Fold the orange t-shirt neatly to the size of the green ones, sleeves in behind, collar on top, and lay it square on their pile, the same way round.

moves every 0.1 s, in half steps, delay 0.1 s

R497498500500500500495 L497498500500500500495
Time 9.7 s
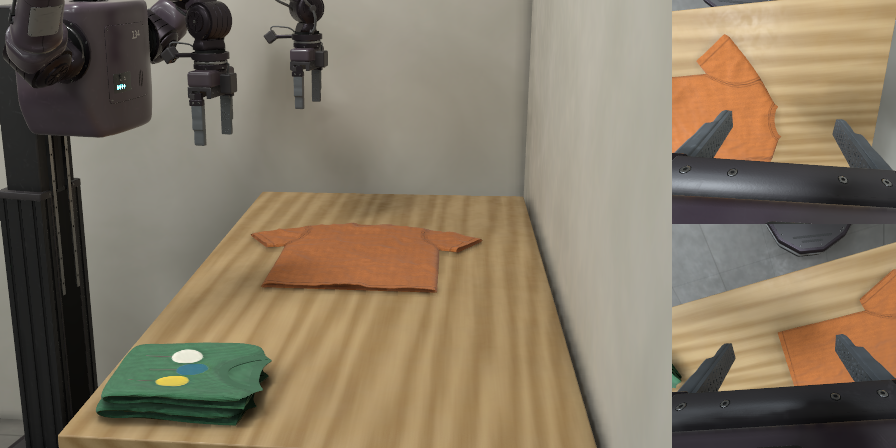C515 R441576676500600500530500596110e382495632 L483575780500600500530500595110e437495838

R497500500 L496500499500502500500
R496504502500498500491e502494504 L494504498500504500491
R492510504e500494503 L488510495500508500500
R489514504500498500486 L481516495500514500490
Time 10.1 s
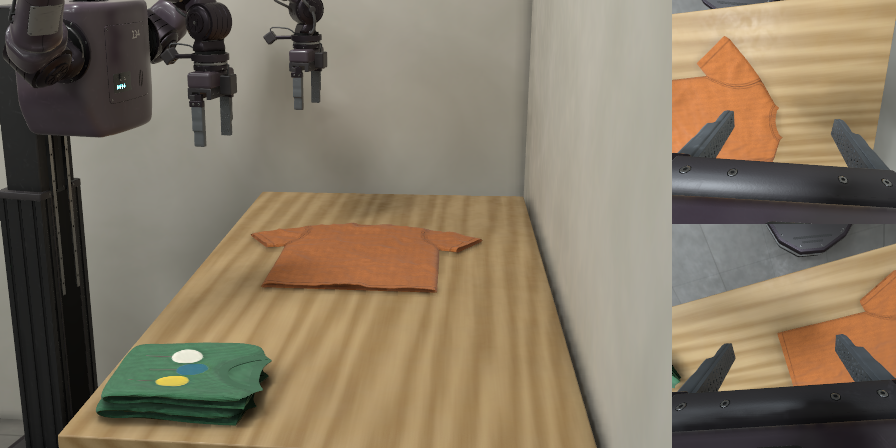C515 R441577677500600500529500596101e382494633 L482576780500600500533500594101e438495838

R485520506500496500500 L475522492500520500500
R484526507500494500496 L469528490500524500496
R482530509500492500500 L466532487498526499500
R480534509500492500495 L463536488498530499495
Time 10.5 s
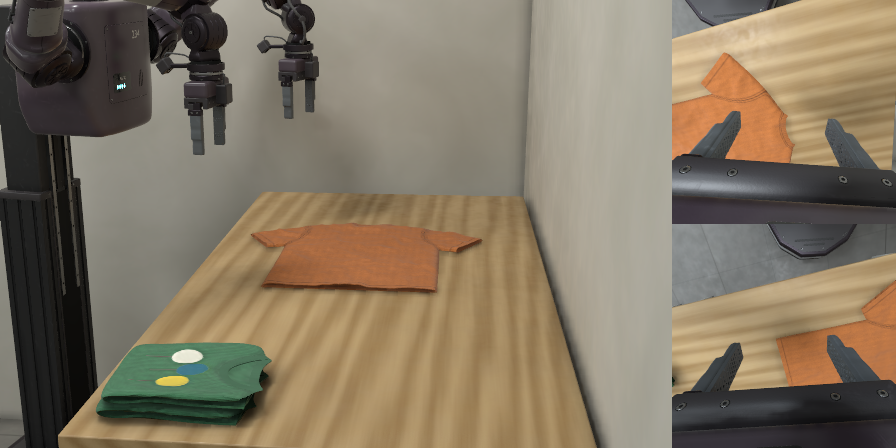C515 R438582678500600500524500597092e383496631 L476583777500600500549500587092e438497840

R478536510501492498500 L462538486500532500500
R478538510501492498496 L459540484500534500495
R475540511500492500500e508510499 L457542483500536500500e512504489
R475542511500490500495 L456544484500536500496e515508489
